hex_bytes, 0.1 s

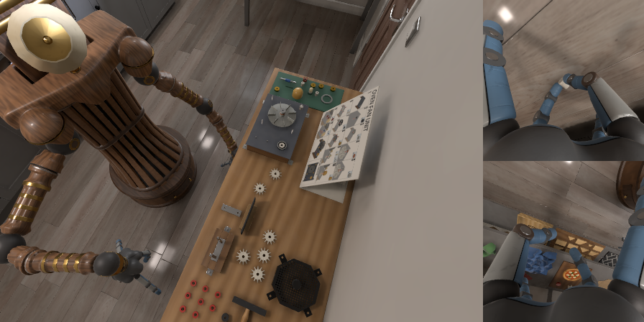R -476 1201 28, 0 100 0, 70 0 72, 44, tips 0 -32 179, 146 0 157, 0 32 179, -146 0 157. L -63 1916 792, 0 100 0, 15 0 99, 10, tips 0 12 179, 132 0 168, 0 -17 179, -136 0 166. Base. Camera 1938, -2 91 41, 100 2 0

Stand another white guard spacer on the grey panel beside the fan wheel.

8008047FE800800800C678008008008008008008008008008008008008777FA7B3800800800FFF8008008008008008008087F980D81580180F800800800
